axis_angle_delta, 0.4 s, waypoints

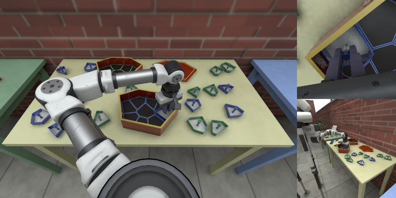R 623 -86 59, 0 0 -100, -43 90 0, 14. Base. Head 0 50. Camera 247 0 581, 65 0 -76, 0 -100 0

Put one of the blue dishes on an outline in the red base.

position: 0.0 0.0 1.7; gripper: 3.1
base: 0.0 0.0 0.0
